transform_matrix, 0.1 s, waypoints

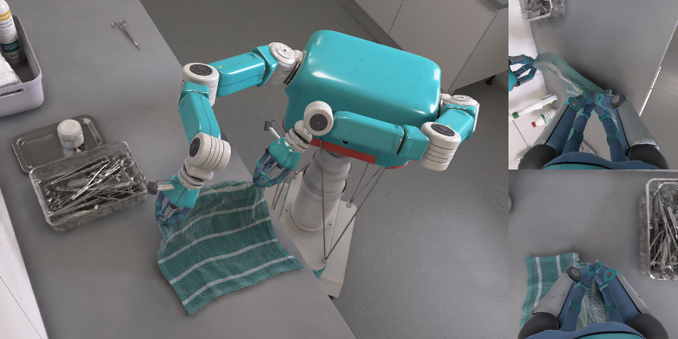R 652 -392 1036, 36 -34 -87, -93 -10 -35, 0, tips 0 -3 123, 5 0 126, 0 9 124, -8 0 123. L 474 -210 1040, 48 -42 -77, -88 -16 -45, 0, tips 0 8 123, 5 0 125, 0 -6 125, -9 0 123. Camera 1190 -159 2030, -60 -6 -80, -27 95 13
right matrix: -0.030 -0.933 0.360 0.652 -0.934 -0.102 -0.344 -0.392 0.357 -0.346 -0.868 1.036; gripper: 0.000; thumb: 0.000 -0.003 0.123; index: 0.005 0.000 0.126; middle: 0.000 0.009 0.124; ring: -0.008 0.000 0.123
left matrix: -0.065 -0.877 0.476 0.474 -0.892 -0.163 -0.422 -0.210 0.448 -0.452 -0.771 1.040; gripper: 0.000; thumb: 0.000 0.008 0.123; index: 0.005 0.000 0.125; middle: 0.000 -0.006 0.125; ring: -0.009 0.000 0.123

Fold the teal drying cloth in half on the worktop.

right matrix: -0.031 -0.933 0.359 0.652 -0.933 -0.102 -0.344 -0.393 0.358 -0.346 -0.867 1.038; thumb: 0.000 0.025 0.099; index: -0.036 0.000 0.084; middle: 0.000 -0.030 0.087; ring: 0.030 0.000 0.087
left matrix: -0.066 -0.874 0.481 0.474 -0.892 -0.164 -0.421 -0.210 0.446 -0.457 -0.769 1.040; thumb: 0.000 -0.020 0.101; index: -0.032 0.000 0.085; middle: 0.000 0.033 0.084; ring: 0.028 0.000 0.089
